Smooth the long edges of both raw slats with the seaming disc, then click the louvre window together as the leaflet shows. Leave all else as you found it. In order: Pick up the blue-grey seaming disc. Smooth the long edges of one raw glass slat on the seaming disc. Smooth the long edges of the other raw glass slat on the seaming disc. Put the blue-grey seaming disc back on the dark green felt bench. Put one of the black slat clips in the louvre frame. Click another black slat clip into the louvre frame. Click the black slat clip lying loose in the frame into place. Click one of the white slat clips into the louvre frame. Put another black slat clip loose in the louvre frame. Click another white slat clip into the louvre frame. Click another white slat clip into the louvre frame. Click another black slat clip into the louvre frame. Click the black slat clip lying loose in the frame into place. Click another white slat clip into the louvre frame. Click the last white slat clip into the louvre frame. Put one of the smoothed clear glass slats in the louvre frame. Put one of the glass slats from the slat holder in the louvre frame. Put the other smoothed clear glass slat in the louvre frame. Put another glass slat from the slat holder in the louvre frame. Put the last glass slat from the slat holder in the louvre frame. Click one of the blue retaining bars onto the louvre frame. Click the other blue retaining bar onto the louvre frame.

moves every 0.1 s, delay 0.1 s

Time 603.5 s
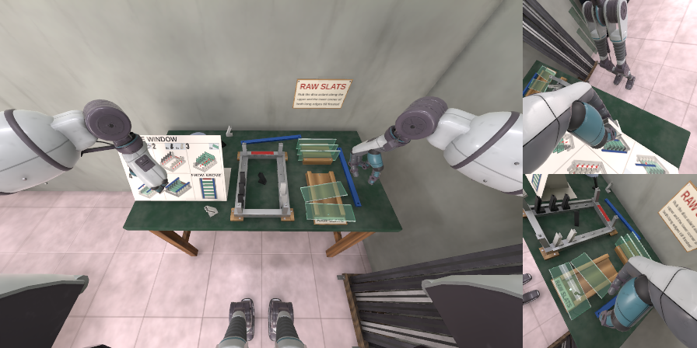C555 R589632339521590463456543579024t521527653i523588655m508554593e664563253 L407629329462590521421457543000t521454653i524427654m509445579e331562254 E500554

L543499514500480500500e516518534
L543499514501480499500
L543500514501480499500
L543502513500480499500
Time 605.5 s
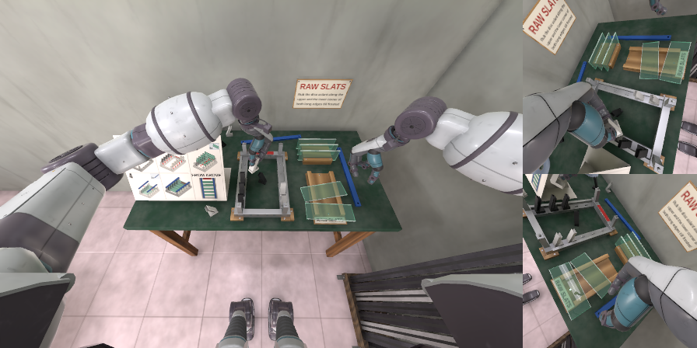C555 R589632339521590463456543579024t521527653i523588655m508554593e664564254 L491630356473590467445457428000t521454653i524427654m509444579e384591312 E500554

L538516511501480500500
L535521511501480500500
L531527510501481500500
L527532509501481500500
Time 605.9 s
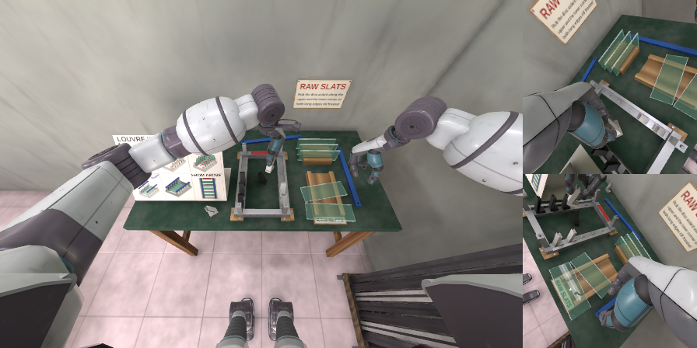C555 R589632339521590463456543579024t521527653i523588655m508554593e664564254 L506636360483590461468457416000t521454653i524427654m509444579e399596317 E500554

L524536507501480500500
L521538506501480500500e522520495
L518542506501482500500e518520493
L513543505501485500500e515520491
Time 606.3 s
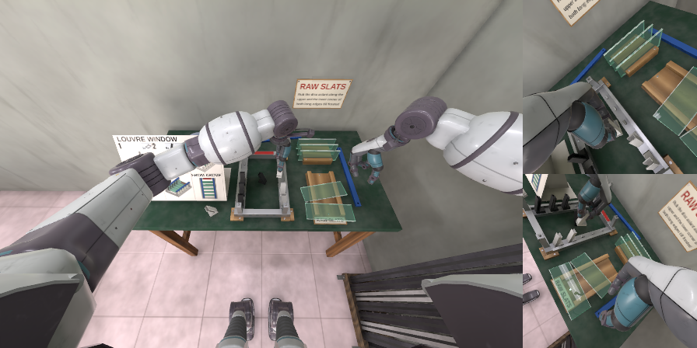C555 R589632339521590463456543579024t521527653i523588655m508554593e664564254 L517650364495590458492457410000t521454653i524427654m509444579e411604317 E500554

L507530502501491500500e508515492
L502512500e501506496
hold
hold
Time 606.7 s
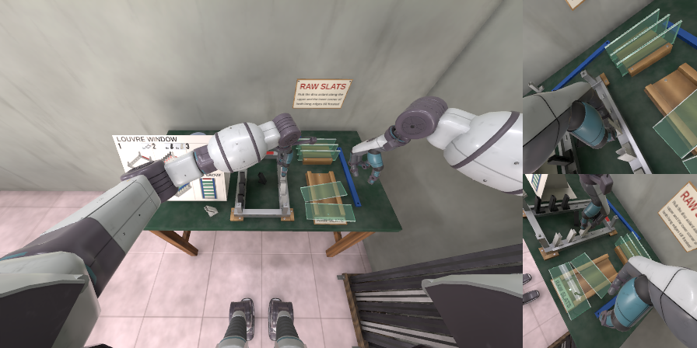C555 R589632339521590463456543579024t521527653i523588655m508554593e664563253 L520660365499591458502458409000t521454653i524427654m509444579e415609315 E500554

hold
hold
L500506498503496501500
L500510496506493502500
